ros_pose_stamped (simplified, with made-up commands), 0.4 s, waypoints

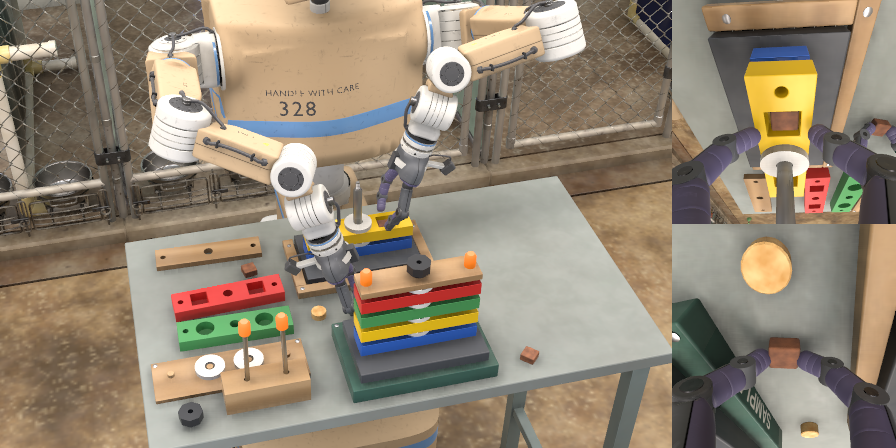R 462 -33 879, 9 33 -94, -97 25 0, 20, tips 0 -19 146, 0 18 146. L 319 57 957, 0 -34 -94, 100 0 0, 38, tips 0 28 146, 0 -27 146. Base. Camera 1748 -357 2168, -75 17 -64, 22 97 -1
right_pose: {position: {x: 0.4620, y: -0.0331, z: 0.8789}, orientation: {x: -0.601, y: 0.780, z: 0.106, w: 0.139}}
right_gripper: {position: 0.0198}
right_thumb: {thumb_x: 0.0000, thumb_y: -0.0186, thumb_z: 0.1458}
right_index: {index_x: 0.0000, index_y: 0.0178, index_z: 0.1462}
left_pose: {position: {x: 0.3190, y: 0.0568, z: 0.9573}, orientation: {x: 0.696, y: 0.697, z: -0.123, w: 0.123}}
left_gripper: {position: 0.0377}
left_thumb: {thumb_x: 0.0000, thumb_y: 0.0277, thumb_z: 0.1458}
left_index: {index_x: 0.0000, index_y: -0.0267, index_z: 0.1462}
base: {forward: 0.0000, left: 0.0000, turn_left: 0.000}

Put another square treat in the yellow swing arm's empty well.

right_pose: {position: {x: 0.4612, y: -0.0334, z: 0.8786}, orientation: {x: -0.601, y: 0.780, z: 0.106, w: 0.139}}
right_gripper: {position: 0.0048}
right_thumb: {thumb_x: 0.0000, thumb_y: -0.0099, thumb_z: 0.1429}
right_index: {index_x: 0.0000, index_y: 0.0052, index_z: 0.1423}
left_pose: {position: {x: 0.3358, y: 0.0556, z: 0.9634}, orientation: {x: 0.696, y: 0.697, z: -0.123, w: 0.123}}
left_gripper: {position: 0.0431}
left_thumb: {thumb_x: 0.0000, thumb_y: 0.0307, thumb_z: 0.1458}
left_index: {index_x: 0.0000, index_y: -0.0297, index_z: 0.1462}
base: {forward: 0.0003, left: 0.0002, turn_left: 0.000}
